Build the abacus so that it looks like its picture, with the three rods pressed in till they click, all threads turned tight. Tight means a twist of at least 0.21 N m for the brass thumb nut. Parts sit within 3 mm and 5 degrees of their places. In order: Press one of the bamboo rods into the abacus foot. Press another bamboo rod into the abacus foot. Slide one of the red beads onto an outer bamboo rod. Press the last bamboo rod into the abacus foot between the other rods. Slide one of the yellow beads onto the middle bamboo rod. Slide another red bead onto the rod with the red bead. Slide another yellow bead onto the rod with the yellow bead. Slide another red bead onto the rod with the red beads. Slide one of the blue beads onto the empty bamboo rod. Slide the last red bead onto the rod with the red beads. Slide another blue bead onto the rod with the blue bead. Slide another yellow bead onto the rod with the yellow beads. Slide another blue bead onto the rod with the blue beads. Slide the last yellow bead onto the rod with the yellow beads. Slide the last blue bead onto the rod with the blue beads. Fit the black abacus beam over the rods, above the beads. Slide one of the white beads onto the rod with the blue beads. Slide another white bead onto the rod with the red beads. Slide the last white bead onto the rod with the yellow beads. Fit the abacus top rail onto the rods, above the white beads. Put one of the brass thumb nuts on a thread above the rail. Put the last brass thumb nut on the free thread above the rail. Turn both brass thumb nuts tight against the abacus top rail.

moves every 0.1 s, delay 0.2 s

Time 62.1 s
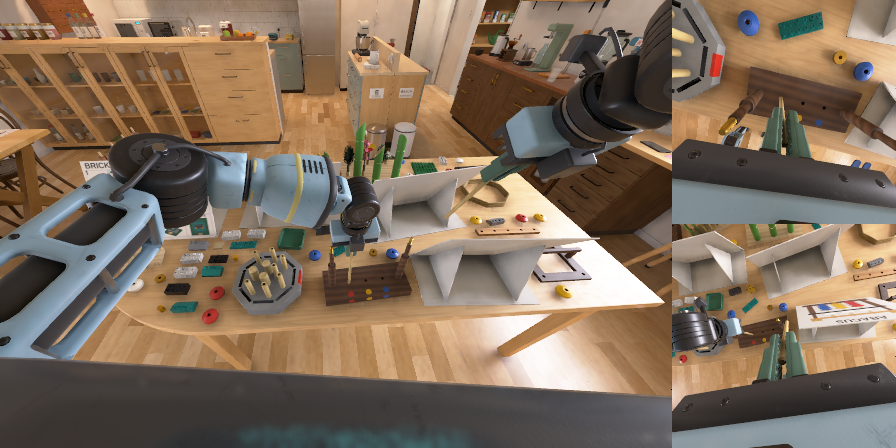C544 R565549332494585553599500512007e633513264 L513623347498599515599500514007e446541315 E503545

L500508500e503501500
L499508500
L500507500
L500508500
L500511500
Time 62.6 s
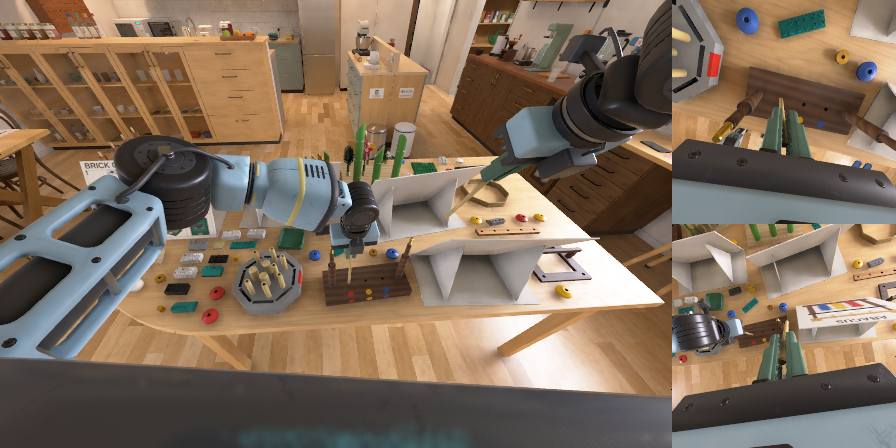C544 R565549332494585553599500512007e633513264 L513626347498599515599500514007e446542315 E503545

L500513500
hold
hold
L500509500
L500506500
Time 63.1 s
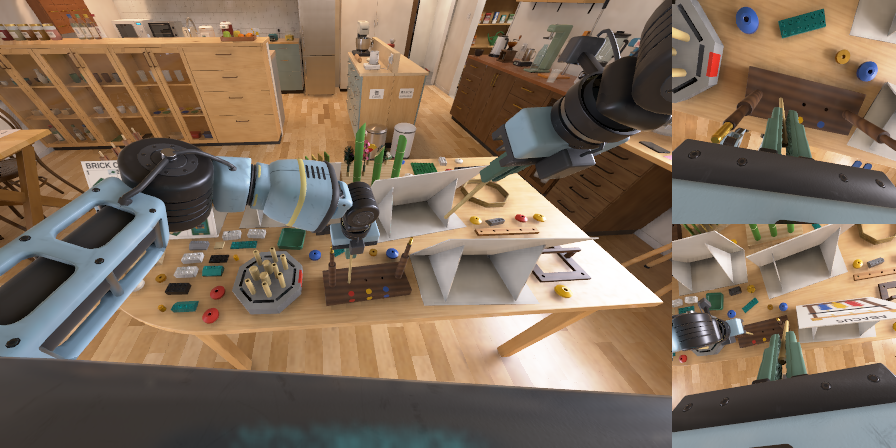C544 R565549332494585553599500512007e633513265 L513626348498599515599500514007e447543316 E503545

L500502500
L500499500
L500498500
hold
hold
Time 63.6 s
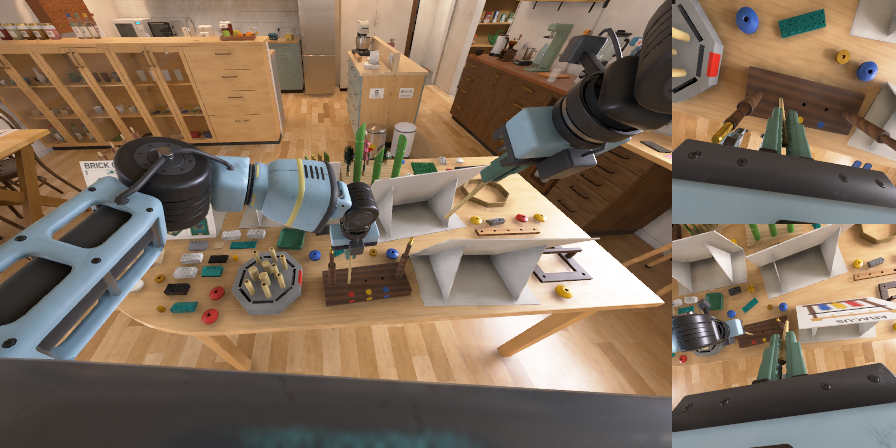C544 R565549331494585553599500512007e633513264 L513626347498599515599500514007e446542315 E503545

hold
L501500500
L501501500500500500515
hold
hold
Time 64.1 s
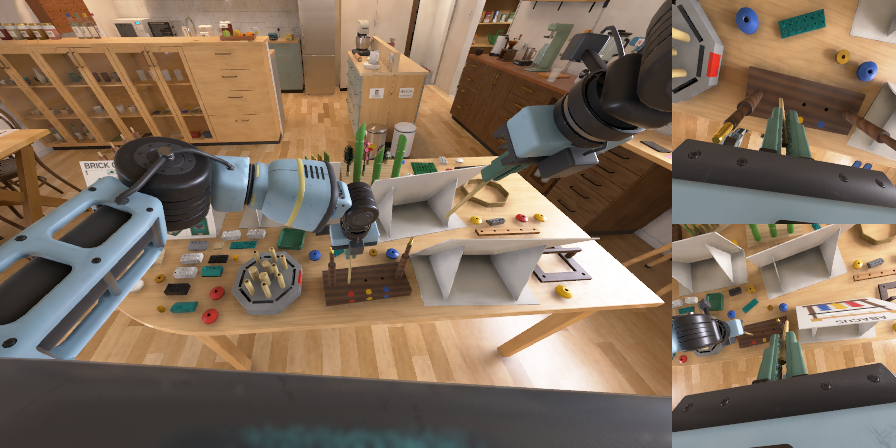C544 R565549331494585553599500512007e633513264 L513626347498599515599500514007e446542315 E503545

hold
R498503501 L500498500
R489516508497500500500 L500480500
R479531515494500499500 L499460500e494475499
R473539519493500499500 L494454501501501500500e489469498
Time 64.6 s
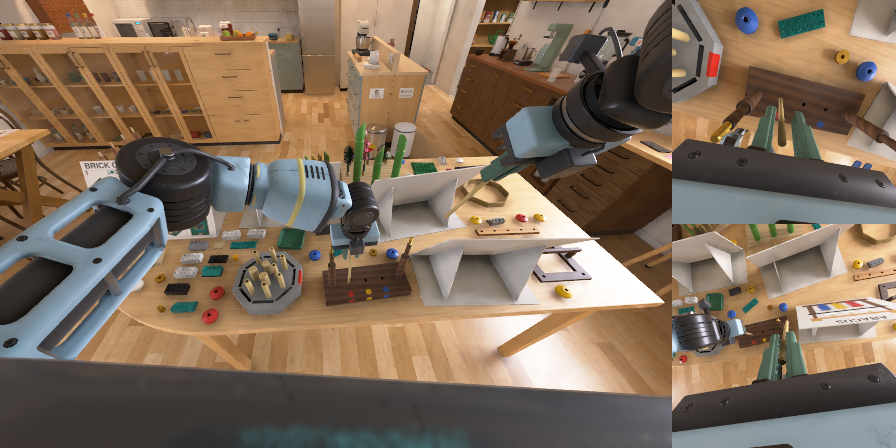C544 R564549332494585553599500512007e633513264 L513625347498599515599500514022e446542315 E503545

R473539519494499499500 L487459501503502500538
R475540517494499500500 L474467503507504500500
R478541514494500500500 L462473504510505500500
R481543512494500499500e479512526 L455478505511506500500
R484545510494500499500e481513523 L454479505512507500500e452479487
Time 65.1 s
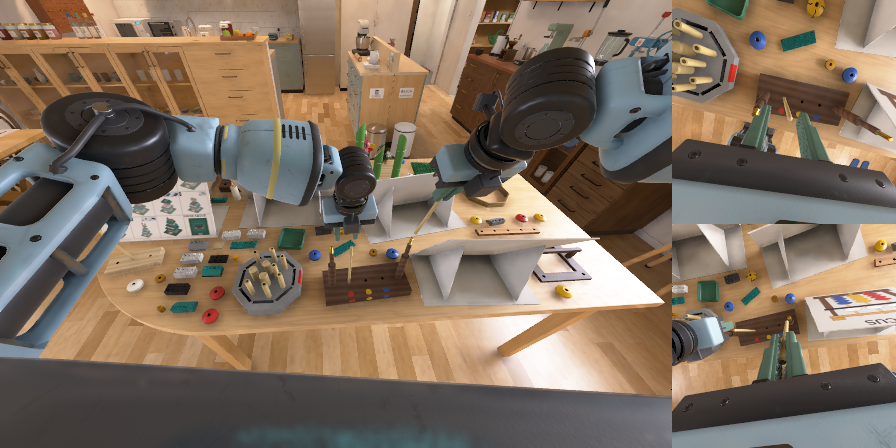C544 R552568341495590542599500513007e622515281 L507605348499598521599499511042e437528314 E503545

R488546507494499500500e484517520 L455479505512507500500e452481484
R491548505493499500500 L455478504512507500500e452485480
R493550503493500499500 L455478504512507500500
R493549503494500499500 L455477505512506500500
R493551503494500499500 L455480504511506500500
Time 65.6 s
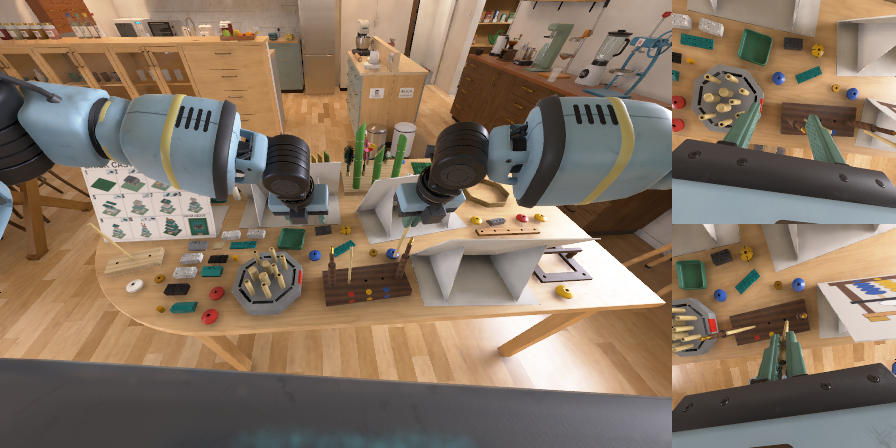C544 R544593345496595531599500513007e612523292 L483593350503590542600498498060e411518306 E503545

R493545504494500500500 L455479504512506500500
R496528502 L456478504512507500500
R499510500 L458479504511506500500
L474487502507504500500e476503476
Le492499491
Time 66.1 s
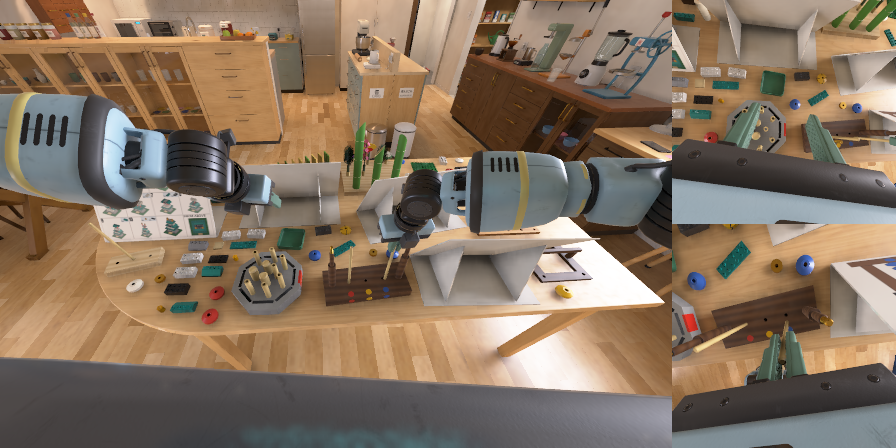C544 R541616347497598521599500513007e605536299 L459580353510579561599499485060e384518289 E503545

L501500501
hold
hold
hold
L499500500
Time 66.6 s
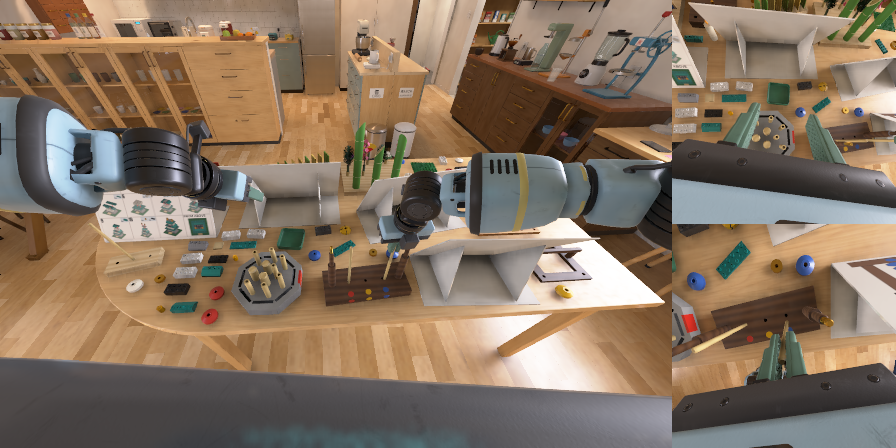C544 R541616347497598521599500513007e604536299 L452577353512575565598500481060e378519283 E503545

R499500500 L499500500
hold
hold
hold
R500504504499500499500
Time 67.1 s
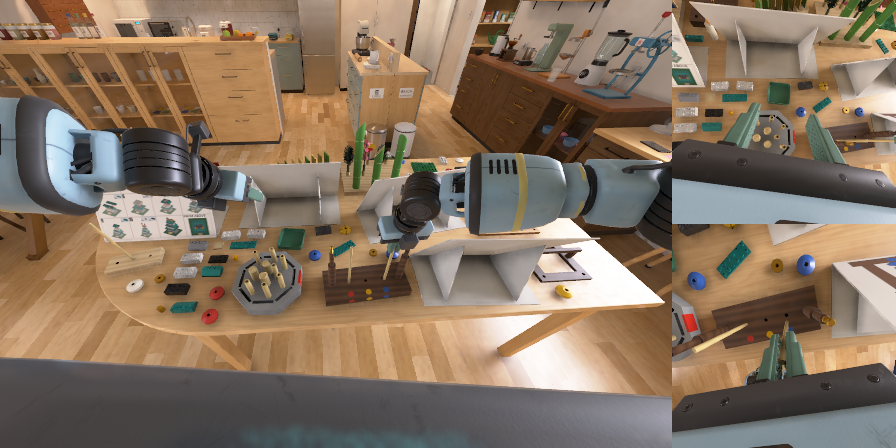C544 R541616347497598521599500513007e604536300 L452577353512575565598500481060e378519283 E503545

R500507509
R499508511499500500500
R499507509499500500500
R499504505
R500502502e497498501
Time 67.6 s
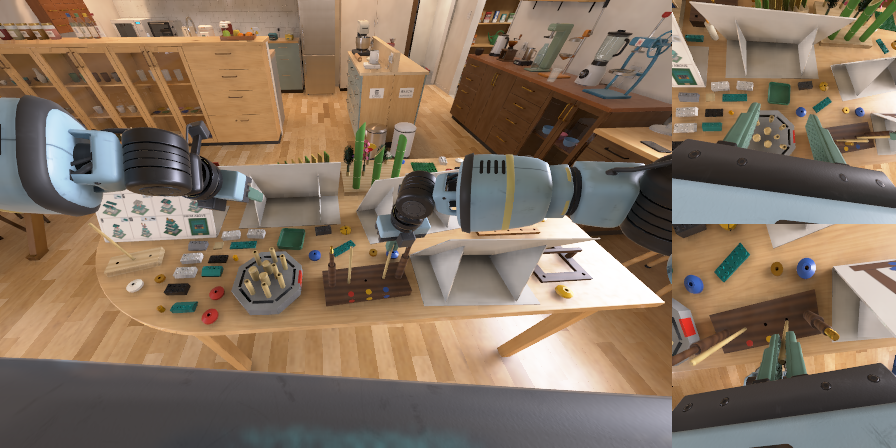C544 R540619350498598519599500513007e602538301 L452577353512575565598500481060e378519283 E503545

R500503500
R500506500
R500508500
R500507501
R500504500
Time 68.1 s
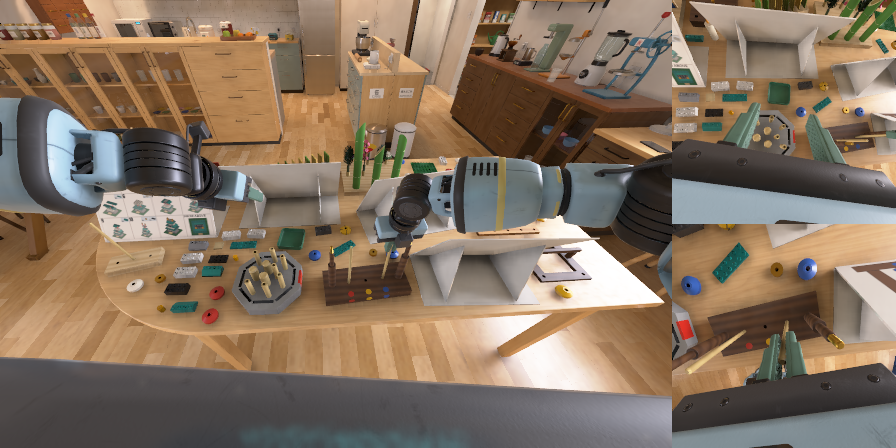C544 R540621352498598519599500513007e601539302 L452577354512575565598500481060e378519283 E503545

hold
R500500500
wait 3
R501500500
hold
hold
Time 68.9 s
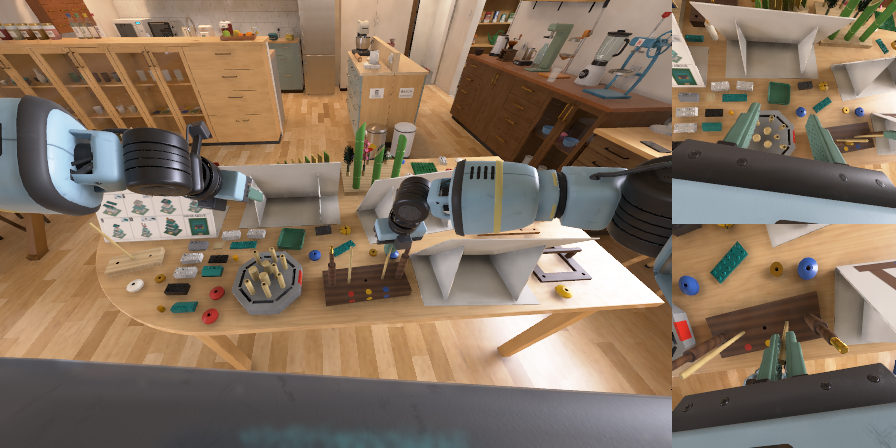C544 R540623352498598519599500513007e600540302 L452577354512575565598500481060e378519283 E503545

hold
R500504501
R500507501
R501508500500500499500
R501508500
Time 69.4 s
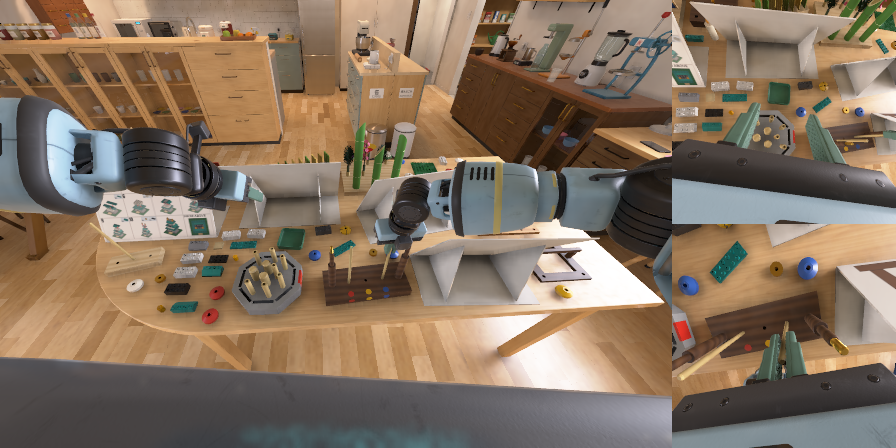C544 R540624352498598519599500513007e601540302 L452577354512575565598500481060e378519283 E503545

R501508500
R501509500
R501511500
R501513500
hold
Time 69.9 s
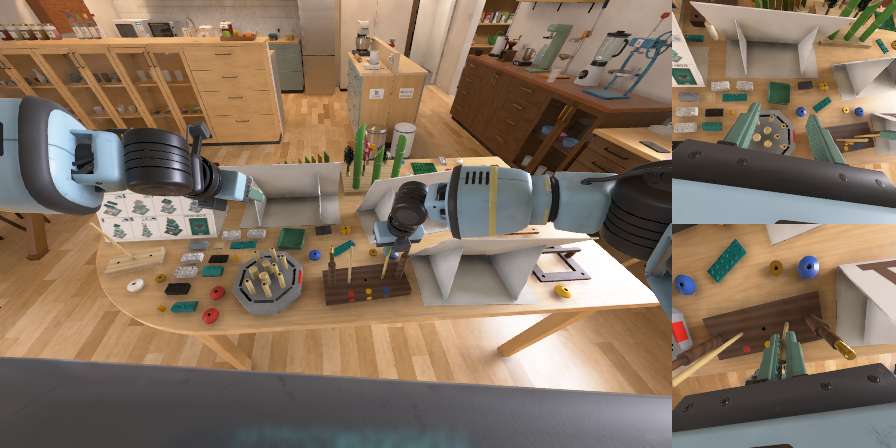C544 R540626352498598519599500513007e600542303 L452577354512575565598500481060e378519284 E503545

R502513501
hold
hold
R502510501
R502506501
R501502501
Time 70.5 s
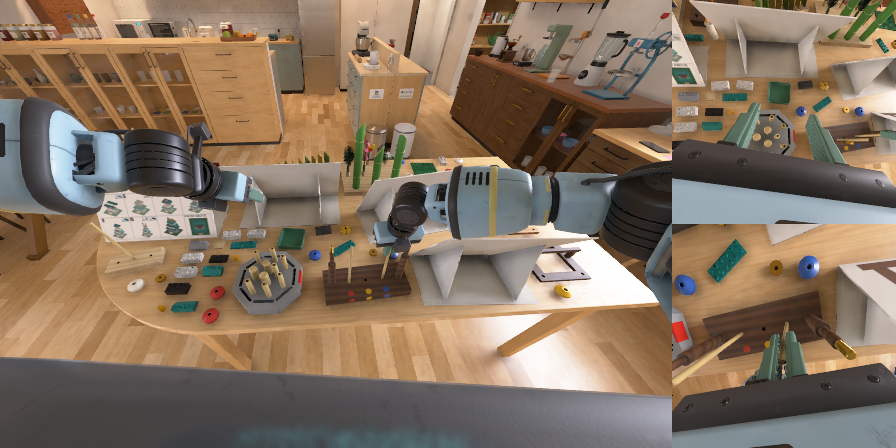C544 R540626352498598519599500513007e600542303 L452577354512575565598500481060e378519284 E503545

R501499501
hold
R501499500
R501499500
hold
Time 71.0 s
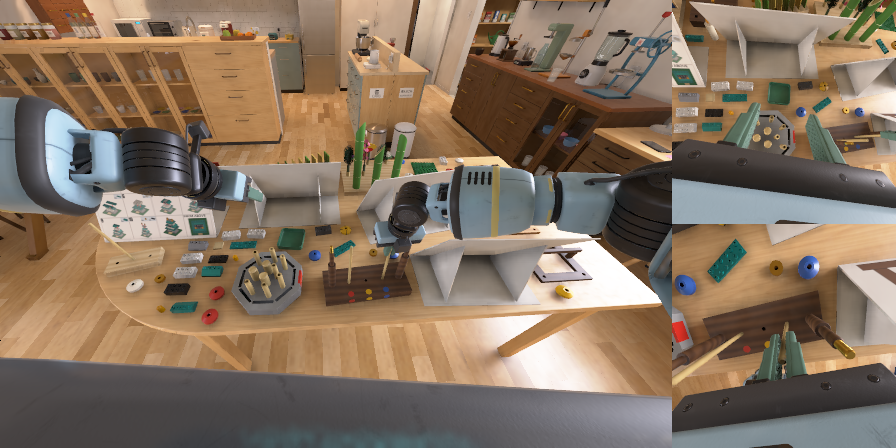C544 R540626351498598519599500513007e600542302 L452577353512575565598500481060e378519283 E503545

hold
hold
R500500499
R500501499499500500515
hold
hold
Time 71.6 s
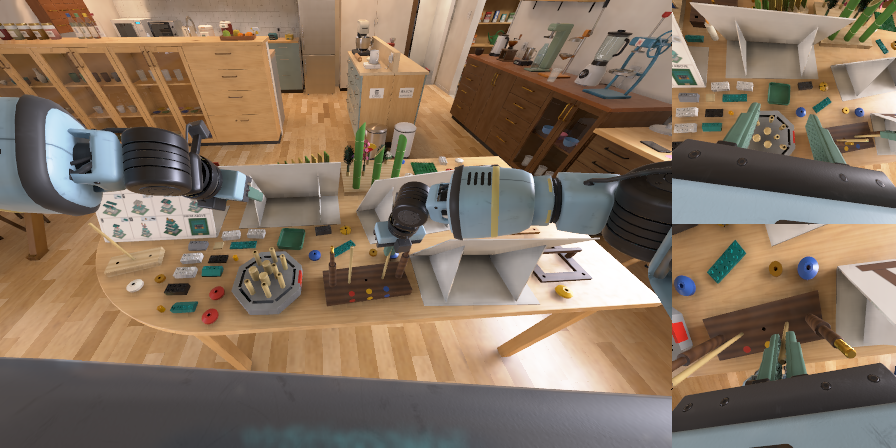C544 R541626352498598520599500513007e600542302 L452577354512575565598500481060e378519283 E503545

hold
R500498500
R500480500e501486499
R500461500e504476497
R502453499502500500500e509474493
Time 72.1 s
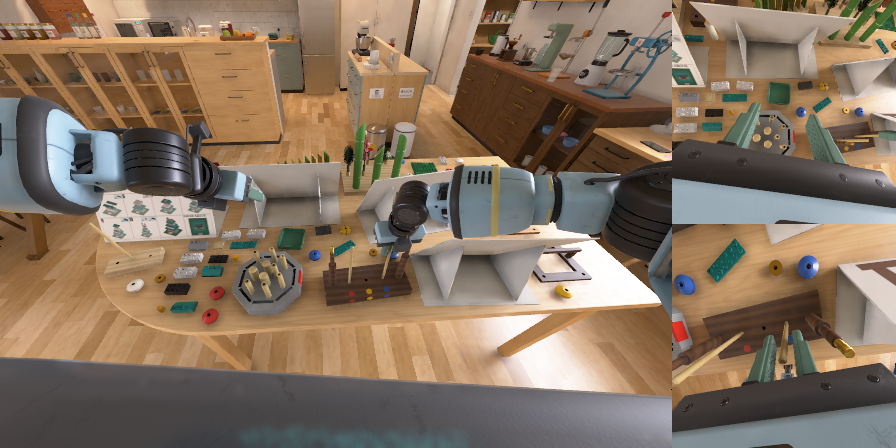C544 R541625352498598519599500513022e600542302 L452577354512575565598500481060e378519283 E503545

R507456499504500500538e514477490
R516461499509501501500e523479483
R524466498514501502500e531482477
R528467497516501502500
R528469496516501502500
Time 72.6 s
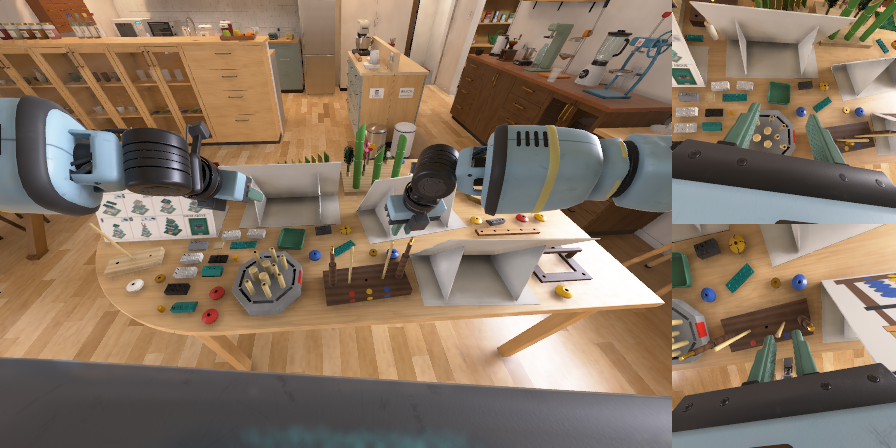C544 R545602351497596529599499512022e607529297 L452577353512575565598500481060e378519283 E503545

R527467497517501502500
R527467497517501502500
R528467497516501502500
R527469497515501502500
R517481498510501501500
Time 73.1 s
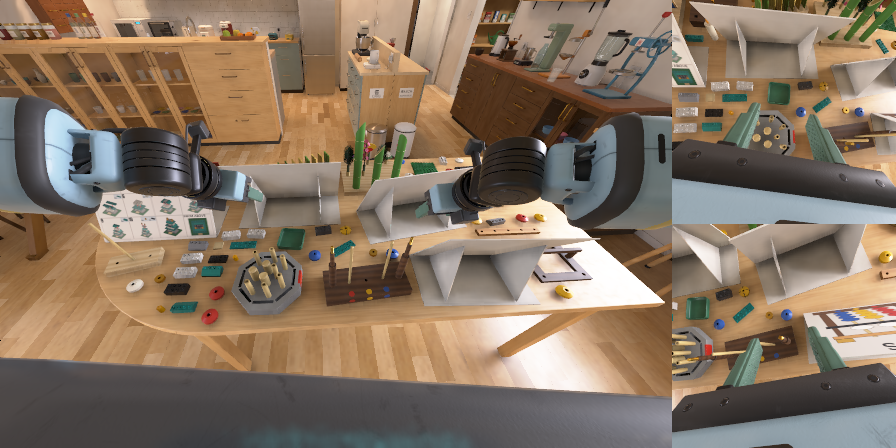C544 R560584349494582557599500511060e626524280 L452577353512575565598500481060e378519283 E503545

hold
hold
R499501501
hold
hold
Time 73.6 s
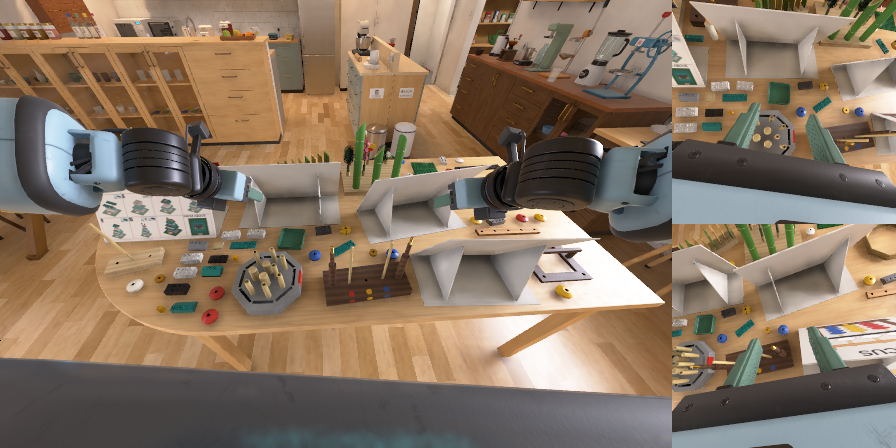C544 R566577348494574566600500510060e633525271 L452577353512575565598500481060e378519283 E503545

hold
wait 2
R501500500 B500501500
B499505500
R500500500 B498511500
B498517501
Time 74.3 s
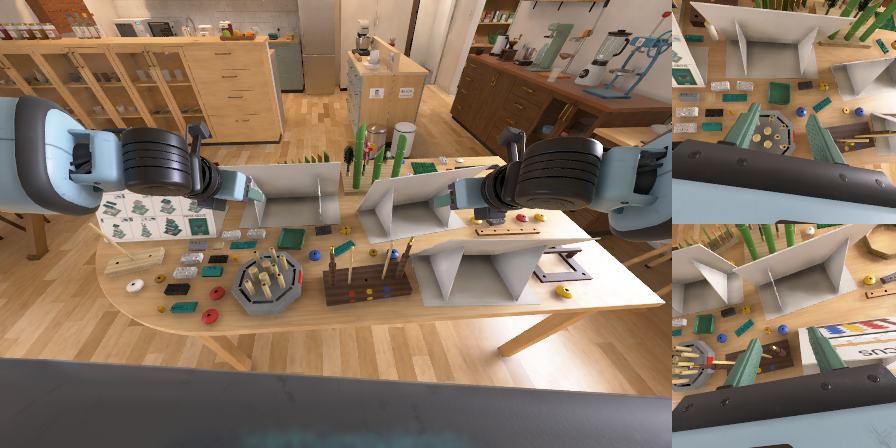C544 R566577348494575566600500510060e633525271 L452577353512575565598500481060e378519283 E503545

B498522501
B498526501
B497529501
B496532501
B496535502
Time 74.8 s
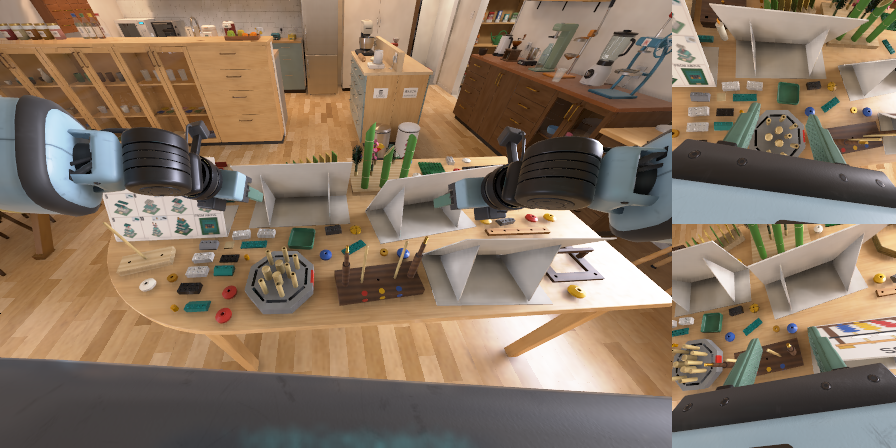C544 R566577349494575566600500510060e633525271 L452577353512575565598500481060e378519283 E503545

B496537502
B496537502
B496536501
B496534501
B497532501
